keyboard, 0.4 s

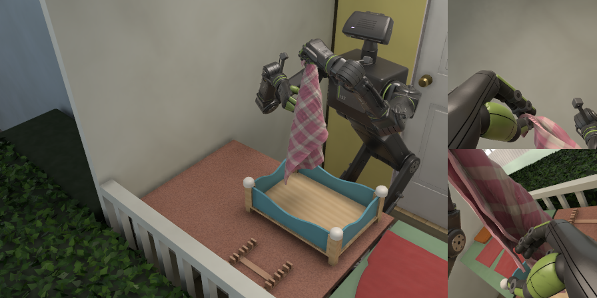R 267 846 1458, 85 34 -41, -46 8 -89, 35, tips 15 21 124, 24 71 125, 6 72 125, -10 40 66, -21 39 60. L 232 618 1372, -41 59 70, 31 81 -50, 0, tips 17 -37 125, 26 -49 125, 8 -48 126, -10 -43 56, -22 -42 51. Base. Camera 1281, -4 58 82, 100 6 0

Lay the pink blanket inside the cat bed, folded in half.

R> d1 s1 e3 l2
